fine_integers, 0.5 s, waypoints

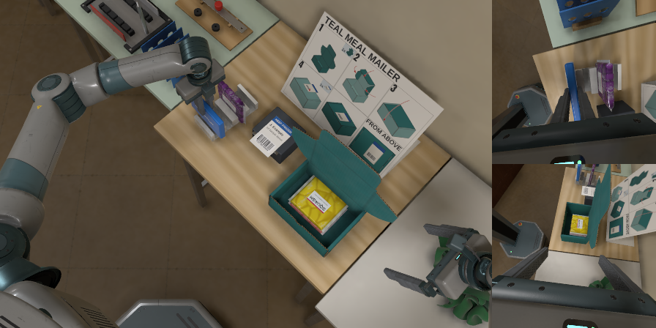R 684 -283 302, 0 50 -86, 100 0 0, 128. L 662 377 125, 0 0 -100, 100 -9 0, 19. Base. Camera 291 -187 1333, 25 27 -93, 71 -70 -1
68374,-28284,30215,-19300,-19189,-5154,12800,66172,37695,12519,-23233,-21134,-2,1869,0,0,0

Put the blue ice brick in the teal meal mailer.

68315,-28339,30244,-19293,-19182,-5186,12800,66122,31281,21405,-23635,-21835,-1184,0,1,5,2
